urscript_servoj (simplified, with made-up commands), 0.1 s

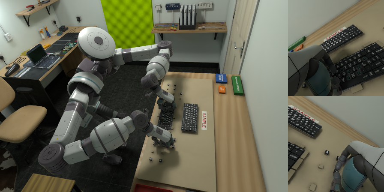R joints 100 85 -58 126 63 -71 51, 648 -422 21, 0 0 -100, 99 -13 0, 0, tips 24 43 134, 27 72 136, 9 54 80. L joints 130 17 -88 117 62 -98 101, 629 -137 28, -7 -1 -100, -100 -6 7, 5, tips 24 -40 134, 26 -76 135, 9 -54 92. Torso joints 268. Camera 780 -1048 964, -24 72 -65, 97 21 -11
right: servoj([1.7415, 1.4851, -1.0097, 2.2005, 1.1034, -1.2426, 0.8969])
right: rq_move(255)
right: set_thumb([0.024, 0.043, 0.134])
right: set_index([0.027, 0.072, 0.136])
right: set_middle([0.009, 0.054, 0.080])
left: servoj([2.2702, 0.3025, -1.5317, 2.0440, 1.0762, -1.7167, 1.7543])
left: rq_move(245)
left: set_thumb([0.024, -0.040, 0.134])
left: set_index([0.026, -0.076, 0.135])
left: set_middle([0.009, -0.054, 0.092])
set_torso([0.268])

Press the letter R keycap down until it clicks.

right: servoj([1.7409, 1.4851, -1.0102, 2.2000, 1.1031, -1.2416, 0.8969])
right: set_thumb([0.025, 0.048, 0.132])
right: set_index([0.028, 0.067, 0.134])
right: set_middle([0.009, 0.055, 0.079])
left: servoj([2.2561, 0.3004, -1.5425, 2.0445, 1.0586, -1.7115, 1.7595])
